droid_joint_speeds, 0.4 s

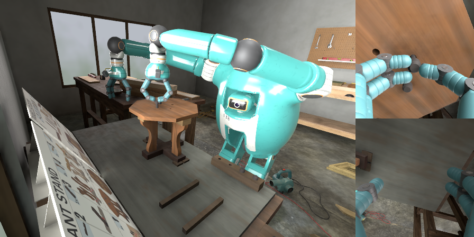R joints 100 86 -73 82 102 -94 87, 517 -430 1017, 0 1 -100, 38 -93 -1, 87, tips 0 -53 145, 12 52 146, -12 52 147. L joints 127 8 -73 49 -79 97 32, 481 -166 1053, 3 -1 -100, 79 -61 3, 8, tips 0 14 130, 12 -12 130, -12 -10 130. Torso joints 443. Base. Camera 872 388 1248, -63 -69 -36, -75 66 5

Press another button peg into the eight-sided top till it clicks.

[0.00, 0.00, 0.00, 0.00, 0.00, 0.00, 0.00, 0.31, 0.000, 0.000, 0.000, 0.000, 0.000, 0.000, 0.000, 0.000, 0.000, -0.05, -0.01, -0.01, 0.00, 0.00, -0.02, 0.00, 1.00, 0.000, -0.028, -0.022, 0.000, 0.022, -0.014, 0.000, 0.021, -0.013, 0.000, 0.000, 0.000, 0.000]
